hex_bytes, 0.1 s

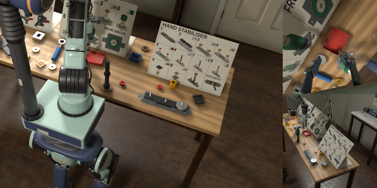R -173 1339 1397, 0 100 0, 50 0 -86, 72. Base. Camera 1425, 8 77 63, 99 -11 0

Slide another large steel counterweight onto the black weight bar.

79973A85B80F8017D479C800800800
